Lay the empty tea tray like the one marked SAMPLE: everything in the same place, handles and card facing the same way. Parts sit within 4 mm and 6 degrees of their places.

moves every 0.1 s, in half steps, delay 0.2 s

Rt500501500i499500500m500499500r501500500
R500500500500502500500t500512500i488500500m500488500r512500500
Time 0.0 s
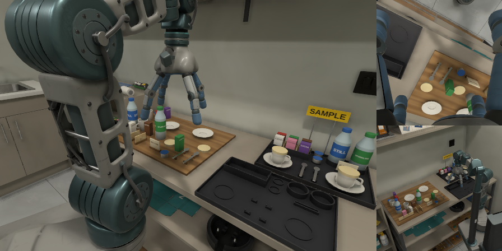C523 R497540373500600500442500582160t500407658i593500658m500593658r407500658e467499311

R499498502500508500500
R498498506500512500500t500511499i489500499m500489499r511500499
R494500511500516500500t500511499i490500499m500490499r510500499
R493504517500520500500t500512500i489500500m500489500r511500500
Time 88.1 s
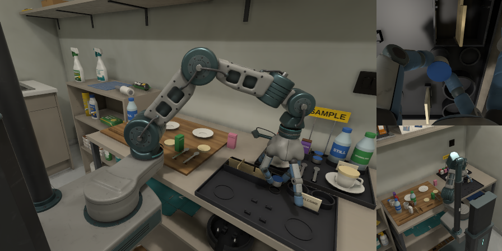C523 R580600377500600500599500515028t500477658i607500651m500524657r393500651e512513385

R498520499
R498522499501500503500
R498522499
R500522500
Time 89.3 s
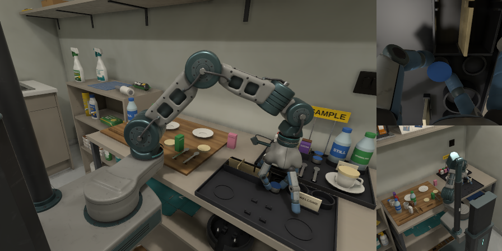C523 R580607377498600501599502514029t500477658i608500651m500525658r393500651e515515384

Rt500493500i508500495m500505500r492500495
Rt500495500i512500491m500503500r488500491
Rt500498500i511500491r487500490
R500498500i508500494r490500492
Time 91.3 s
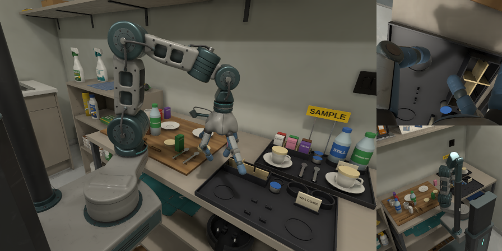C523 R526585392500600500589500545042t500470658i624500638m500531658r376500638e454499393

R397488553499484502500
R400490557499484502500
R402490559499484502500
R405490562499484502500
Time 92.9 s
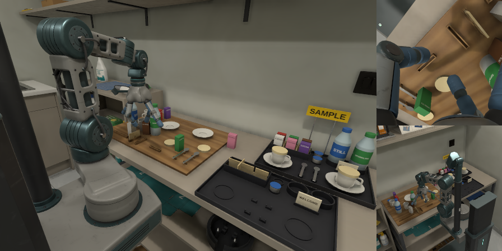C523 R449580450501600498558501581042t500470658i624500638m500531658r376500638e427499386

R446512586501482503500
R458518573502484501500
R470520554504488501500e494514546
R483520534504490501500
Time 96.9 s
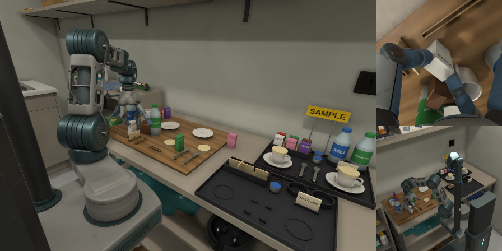C523 R433589475500600500544500590033t500474658i617500644m500527658r384500645e427503406

R508432496500496500500i498500501r506500504
R516432490498488499500
R536438478497480501500i498500501r505500504
R560448464499474502500i495500504r503500502
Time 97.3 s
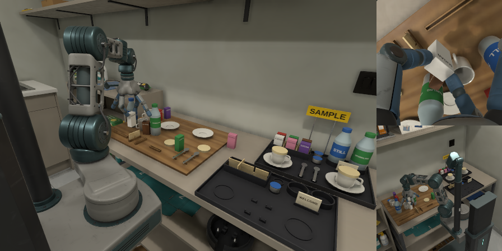C523 R435575474500600500540499592033t500474658i615500646m500527658r390500649e428501402

R580462452500472500500i493500505
R589472444498470499500i495500503r500500499
R591480443498470499500i500500499r501500500e510496468
R594486442498470499500i500500499
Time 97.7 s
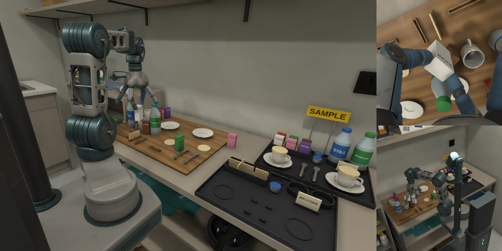C523 R450567464500600500521500598033t500474658i609500650m500527658r393500651e433499394

R594492442500470500500i498500501
R598496443500470500500
R598500443498472499500
R594500442499472497500
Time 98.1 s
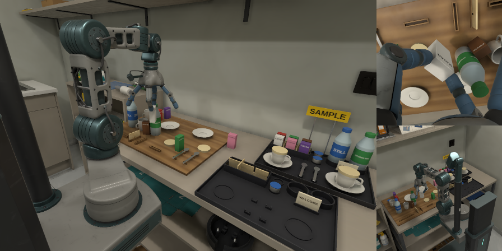C523 R470564452499600501498499600033t500474658i607500650m500527658r393500651e435499389

R594504442499472497500
R596506442498472499500
R596508442498472499500
R593510444498472499500
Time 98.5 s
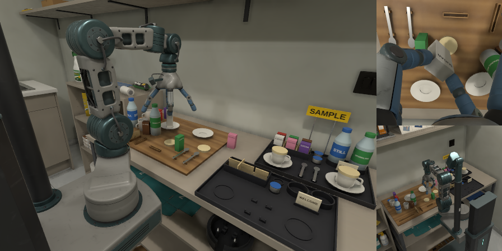C523 R490565440500600500477499597033t500474658i607500651m500527658r393500651e440499388

R593512444501472498500e536498518
R596514442501472498500
R594514442499470497500
R595516444499470497500
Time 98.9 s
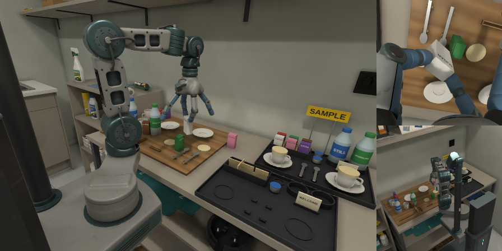C523 R510568427499600501458499591033t500474658i607500651m500527658r393500651e448499391

R593520445498470499500
R593522445498470499500
R591526445501470498500
R586528446501470498500
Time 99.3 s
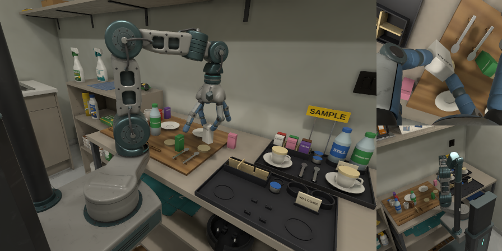C523 R530572415499600500439500579033t500474658i607500651m500527658r393500651e462498393

R576530453501472498500
R561530465498476499500
R539528477498482499500
R521524486501486498500
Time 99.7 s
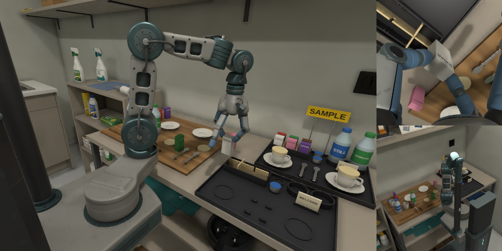C523 R546578405499600500424499565033t500474658i607500651m500527658r393500651e477499393

R508514494
hold
hold
hold
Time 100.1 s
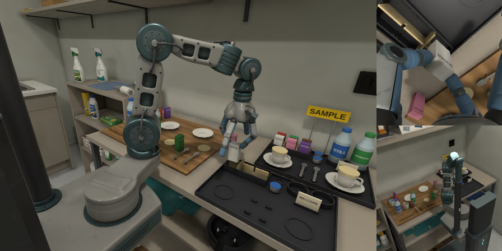C523 R550581403500600500420500560033t500474658i607500651m500527658r393500651e480500393

hold
hold
R498500499
hold
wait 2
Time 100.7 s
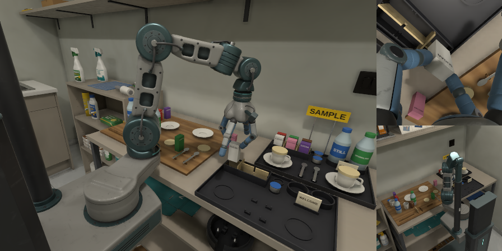C523 R549581404500600500420500560033t500474658i607500651m500527658r393500651e480500393

R500508500500502500500
R500518500499504502500
R500530500
R500536500
R500538500
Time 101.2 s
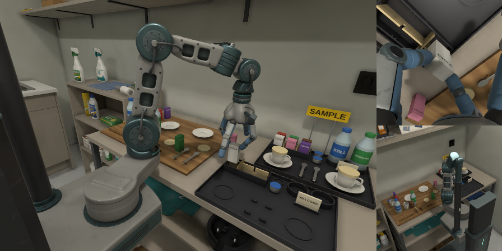C523 R549584404499600500421499561033t500474658i607500651m500527658r393500651e481500393

R500536500
R500530500
R498522499
R500512500
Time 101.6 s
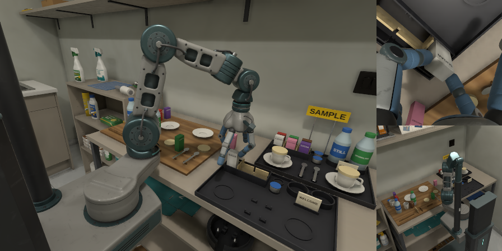C523 R549592404499600500421499561033t500474658i607500651m500527658r393500651e484500393

R500504500
hold
hold
Rt500502499m500496498
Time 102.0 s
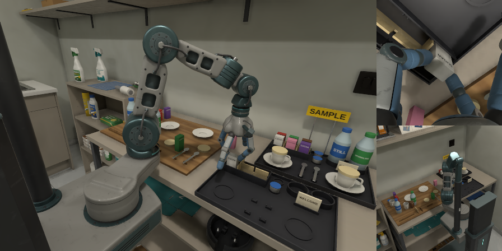C523 R549594404499600500421499561033t500474658i607500651m500527658r393500651e484501393

Rt500499500m500499500
Rt500498500m500502500
Rt500497500m500504500
hold
Rt500498500i501500499m500502500r499500499
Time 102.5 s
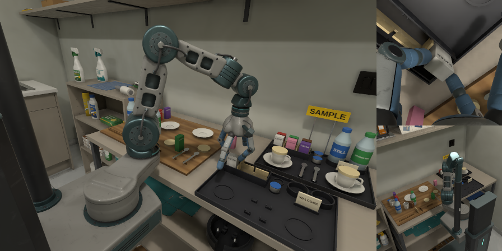C523 R549594404499600500421499561038t500472658i607500651m500529658r393500651e484501393

Ri509500494r491500494
Ri513500491r489500493
R500492500i513500491r490500493
R500476500r492500494
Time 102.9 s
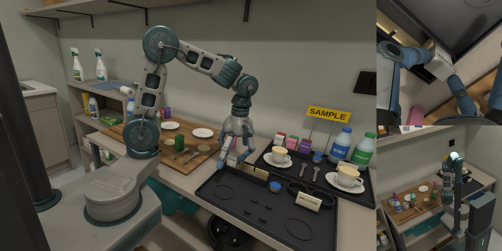C523 R549594404499600500421499561042t500470658i614500646m500531658r387500647e484501393

R495462503500502500500i505500495m500499500r493500494
R488452511i503500497r494500495
R473450527500504500500e460498508
R453450542500504500500
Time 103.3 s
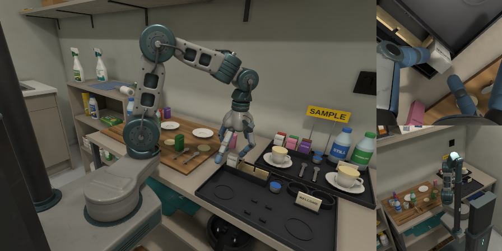C523 R548587404499600500422500562041t500470658i623500639m500530658r378500640e480500393

R443456549500506500500i501500499
R444466550500506500500
R453482542499506502500
R465496531
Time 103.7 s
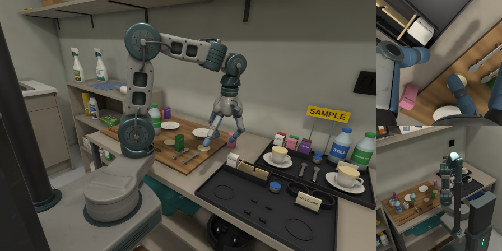C523 R537578414500600500424500565041t500470658i624500638m500530658r376500638e469499394

R479504519500502500500
hold
hold
hold
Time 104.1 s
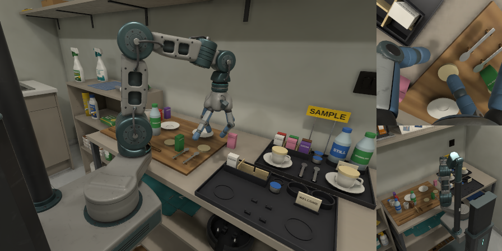C523 R532577419500600500426500567041t500470658i624500638m500530658r376500638e465499395

hold
hold
Rm500501500
Rt500491503i496500504m500509503r504500504
Rt500471506i487500511m500530506r514500511
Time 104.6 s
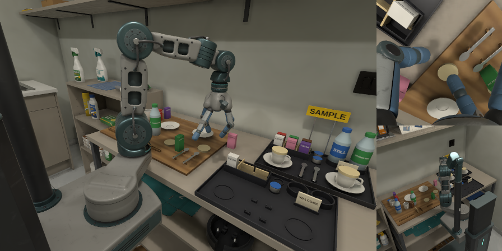C523 R532577418500600500426500567041t500470658i624500638m500530658r376500638e465499395

Rt500456503i477500516m500550503r524500516
Rt500450496i474500515m500550497r526500515
Rt500465494m500537494
Rr510500505
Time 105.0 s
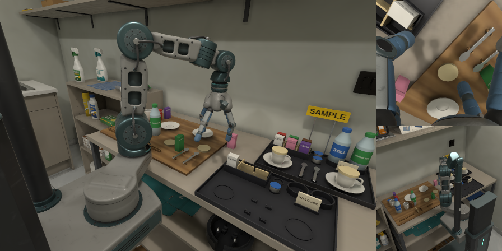C523 R532577418500600500426500567130t500425662i604500653m500574663r397500653e465499395

Rr504500502
hold
R499498502t500505499i493500500m500496499r507500500
R494488505t500512500i487500501m500489500r512500500
R488476511500502500500t500512500i488500500m500489500r512500500
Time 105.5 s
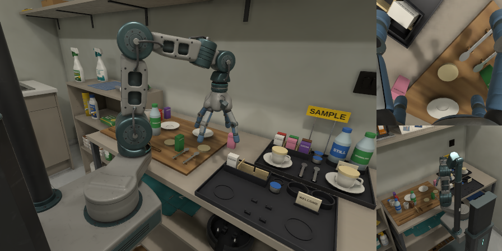C523 R532577418500600500426500567160t500407658i594500657m500593658r407500657e465499395

R473468525500504500500t500512500i488500500m500489500r511500500
R459468537500506500500t500511500i489500500m500490500r511500500
R443468549500506500500t500511500i489500500m500490500r511500500
R433470559500506500500t500511500i489500500m500490500r511500500
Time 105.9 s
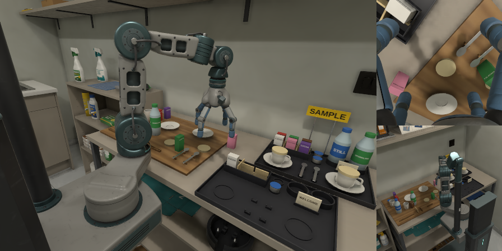C523 R528572422500600500427500568137t500423658i578500658m500579658r421500658e461499394

R429472564500506500500t500511500i489500500m500490500r511500500
R427476565499506502500t500511500i489500500m500490500r511500500
R427480565501506503500t500511500i489500500m500490500r511500500
R427482565502506501500t500512500i489500500m500490500r511500500
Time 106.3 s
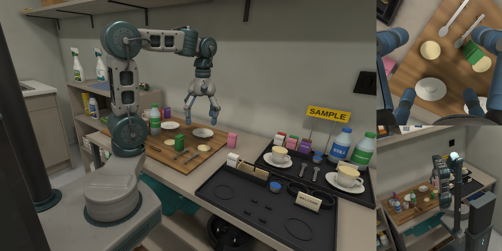C523 R514566435501600499430501572111t500437658i565500658m500567658r434500658e454499394

R425484564500506500500t500512500i488500500m500490500r512500500e475500511
R424486566500506500500t500512500i488500500m500489500r512500500e480500517
R426488569502506501500t500513500i488500500m500488500r512500500e484502518
R426488567502506501500t500511500i487500500m500487500r513500500
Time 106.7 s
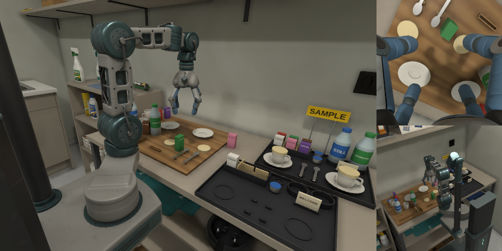C523 R498562449500600499434501575084t500452658i552500658m500555658r448500658e449499396

R427490565500506500500t500506499i488500499m500487499r512500499
R424492566500504500500t500503499i494500499m500492499r506500499
R426496567501506503500t500501500i496500500m500493499r505500500
R429496564502506501500t500501500i498500499m500497499r502500499
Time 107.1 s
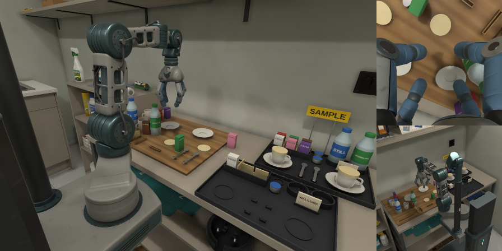C523 R482560463501600499437501578057t500464657i538500658m500541658r462500658e446500401

R438500556502506501500t500504499i494500498m500494498r506500498
R448506546500506500500t500501500i498500500m500498500r502500500
R462510534t500503499i495500499m500495499r505500499
R476512522502502501500t500498501i502500501m500500501r498500501
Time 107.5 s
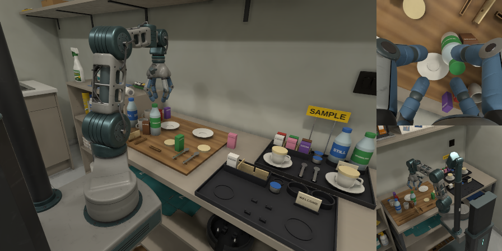C523 R467560476500600500441500581049t500467657i533500656m500535656r467500656e444501409

R490508512502502501500
hold
hold
hold
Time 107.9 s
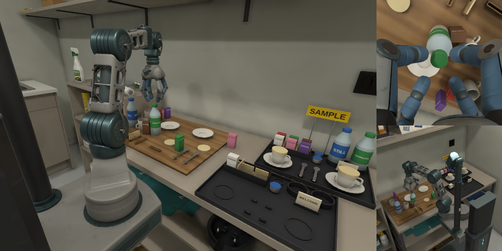C523 R463562480500600500443500582049t500466657i534500657m500534657r466500657e444502411

R500510500t500505500i496500500m500495500r504500500
R499522502
R499530502t500506500i496500500m500495500r504500500
R500530500t500505500i496500500m500495500r504500500
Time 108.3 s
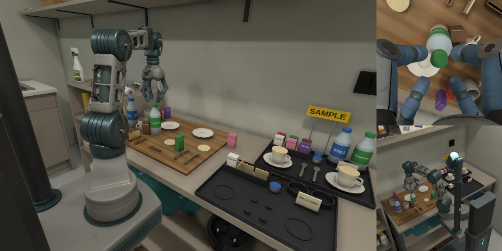C523 R463563480500600500443500582045t500468658i533500657m500532657r467500657e444502411

R501526498t500505500i496500500m500495500r504500500
R500520500t500506500i496500500m500495500r504500500
R500510500t500506500i496500500m500495500r504500500
Rt500503500i496500500m500495500r504500500
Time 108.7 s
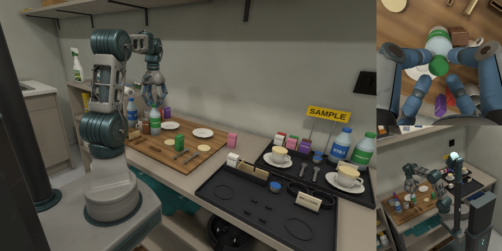C523 R463569480500600500443500582033t500475658i528500657m500526657r472500657e443502411

Rt500499499i496500500m500495500r504500500
Ri496500501m500501500r504500501
Ri496500500r504500500
Rt500501500i499500500m500497499r501500500
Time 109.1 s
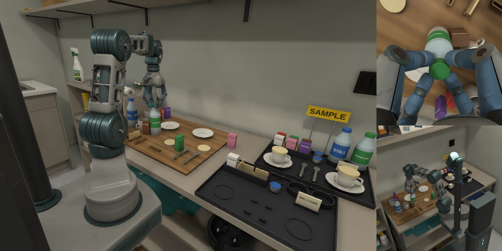C523 R463570480500600500443500582027t500476658i524500657m500522658r476500657e443502411

Rt500509497i489500494m500486494r511500494
Rt500516493i478500488m500475488r522500488
Rt500520490i471500483m500471483r529500483
R500498500i472500483
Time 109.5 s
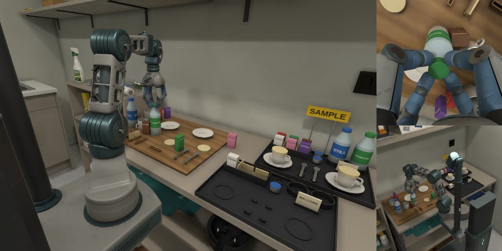C523 R463570480500600500443500582024t500477657i522500657m500521657r478500657e443502411

R500494500r527500484
R500482500t500518491
R503466499i473500484
R503448499
R500432500
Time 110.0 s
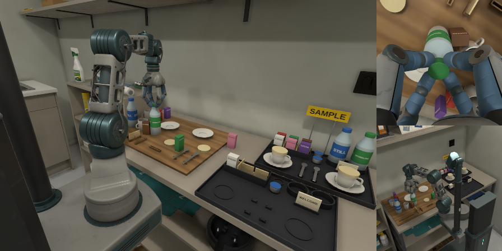C523 R463568480500600500442500582023t500478657i521500657m500520657r479500657e444502411

R498426499
R503434497e517498505
R515456492
R532476485500502500500
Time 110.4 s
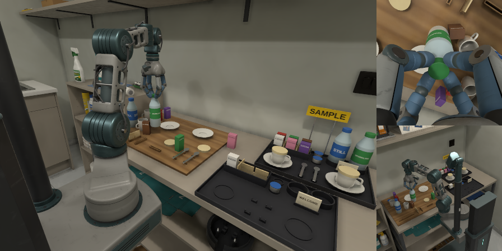C523 R463554480500600500442500582023t500478657i521500657m500520657r479500657e446502411

R550490474
R570496465500504500500
R587498456
R596500449500504500500
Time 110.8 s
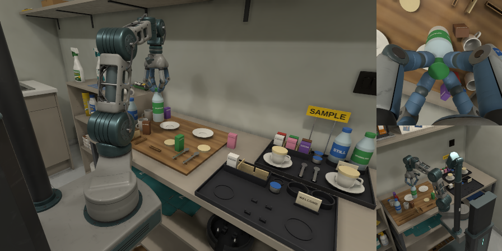C523 R471550476500600500443500582023t500478657i521500657m500520657r479500657e450501408

R597500445
R597500445498504499500
R597500445
R598500443500504500500
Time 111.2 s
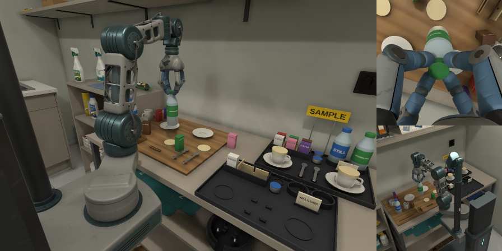C523 R491550466500600501445500584023t500478657i521500657m500520657r479500657e457500404

R597500440500504500500e532500491
R595500440e533502494
R593500439500502500500
R595502438500504500500
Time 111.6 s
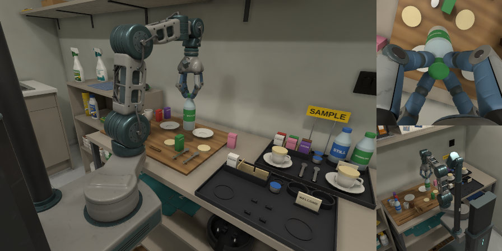C523 R512550453500600500448500585023t500478657i521500657m500520657r479500657e464500402

R593502437
R592502435499504497500
R590502434
R591502432500504500500i473499484r527499484
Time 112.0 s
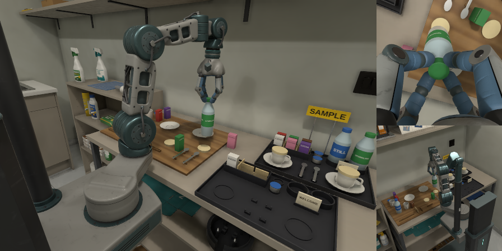C523 R531551440499600500449500586023t500478657i521500657m500520657r479500657e475500400

R589502432500504500500i473499484r527499484
R589502432i473499484r527499484
R587504429501504498500i473499484r527499484
R586504429i473499484r527499484
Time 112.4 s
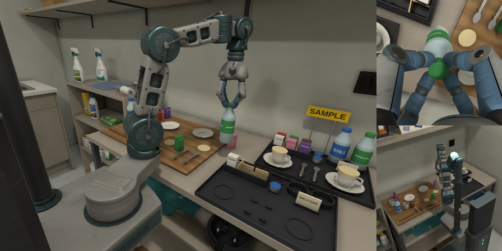C523 R551552426500600500452500587023t500478657i521500657m500520657r479500657e488501397

R584504428500504500500i473499484r527499484e568516484
R582504425i473499484r527499484
R583508423500504500500i473499483r527499483
R581508423501504498500i473499483r527499483
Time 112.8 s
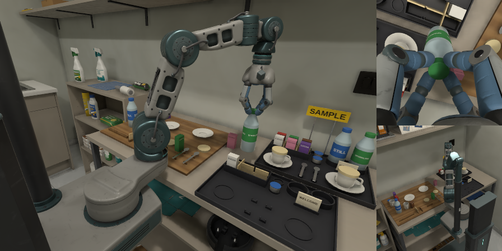C523 R569553410499600500454500589023t500478657i521500657m500520657r479500657e503504393

R579508422501504498500i473499484r527499484
R577506422i473499484r527499484
R580508420498504499500i473499484r527499484
R578512420i473498484r527498484
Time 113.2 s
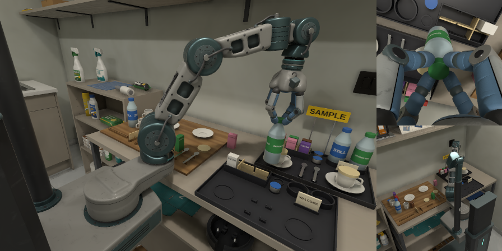C523 R586555394499600500456500590023t500478657i521500657m500520657r479500657e519509385

R574514419501504498500i473498484r527498484
R569516421i473498484r527498484
R562518429501504498500i473498484r527498484
R550520442t500517491i473498483r527498483
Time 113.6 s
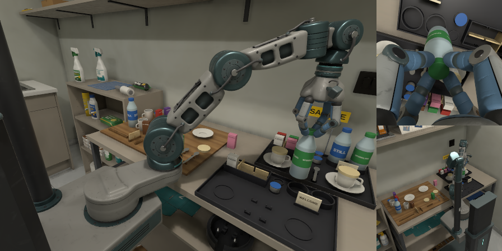C523 R602558377500600500458500591023t500478657i521500657m500520657r479500657e537518373

R534520460500502500500i473498483r527498483
R521518475500502500500i473498483r527498483
R510512488i473498483r527498483
Ri473498483r527498483
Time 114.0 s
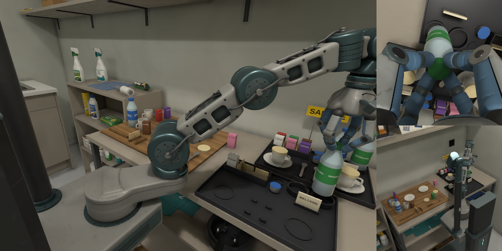C523 R612563366499600500460500592023t500478657i521500657m500520657r479500657e546525365

R500498500501500498500i473498483r527498483
R500496500i473498483r527498483
Ri473498483r527498483
Ri473498483r527498483
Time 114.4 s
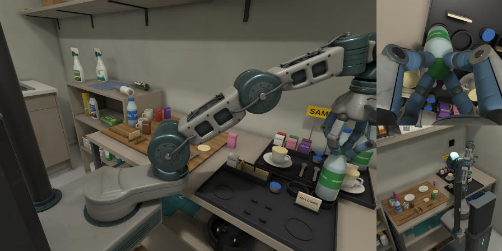C523 R613564365500600500460500592023t500478656i521500657m500520657r479500657e546525365

Ri473498483r527498483
R497502501i473498483r527498483
R497508503i473498483r527498483
R497516503i473498483r527498483
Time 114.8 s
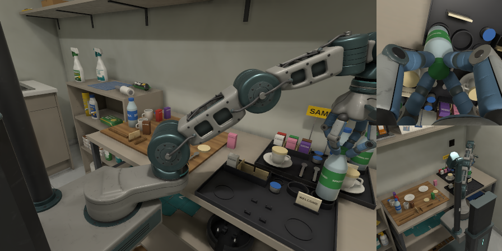C523 R613564365500600500460500592023t500478656i521500657m500520657r479500657e545525366

R499526504i473498483r527498483
R500530500i473498483r527498483
R500526500i473498483r527498483
R498516499i473498483r527498483
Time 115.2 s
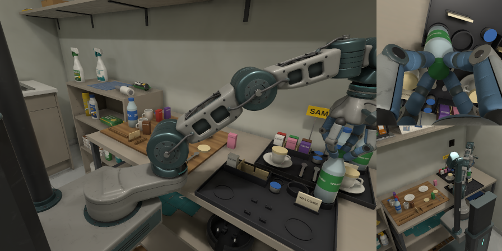C523 R613568366500600500460500592023t500478657i521500657m500520657r479500657e543523368

R498506499500502500500i473498483r527498483
Ri473498483r527498483
Ri473498483r527498483
Ri473498483r527498483
